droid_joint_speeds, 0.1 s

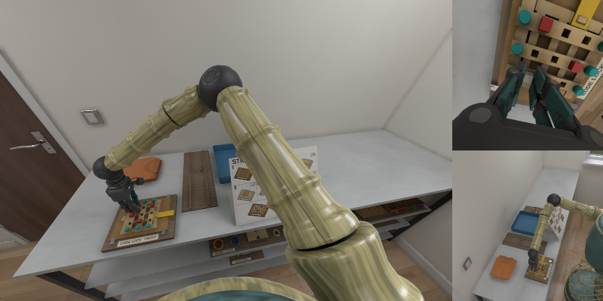R joints 116 -8 55 92 -58 -55 -4, 624 275 902, -1 0 -100, -100 8 1, 17. Torso joints 638. Base. Camera 134 -23 1501, 77 -21 -60, -27 -96 0

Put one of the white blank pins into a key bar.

[0.05, 0.03, 0.03, 0.02, 0.04, -0.03, -0.01, 0.84, 0.003, 0.000, 0.000, 0.00]
